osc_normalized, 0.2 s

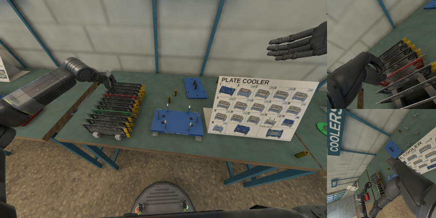R 405 -336 471, 29 95 -7, 71 -27 -66, 96, tips 15 -36 106, 21 129 107, 4 130 108, -13 131 104, -30 124 85. L 615 268 145, 11 -2 -99, -98 16 -11, 9, tips 15 -35 125, 24 -59 125, 6 -59 126, -10 -40 66, -21 -39 59. Base. Head -3 46. Camera 89 -5 539, 67 -3 -74, -5 -100 0

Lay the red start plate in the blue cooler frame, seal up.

[0.083, 0.098, -0.012, 0.522, 0.255, -0.064, -1.00, 0.000, 0.000, 0.000, 0.000, 0.000, 0.000, 0.000, 0.000, 0.000, 0.000, 0.000, 0.000, 0.000, 0.000, 0.000, 0.000, 0.000, 0.000, 0.000, 0.000, 0.000, 0.80, 0.000, 0.000, 0.000, 0.000, 0.000, 0.000, 0.000, 0.000, 0.000, 0.000, 0.000, 0.000, 0.000, 0.000, 0.000, 0.000, 0.000, 0.000, 0.000, 0.000]
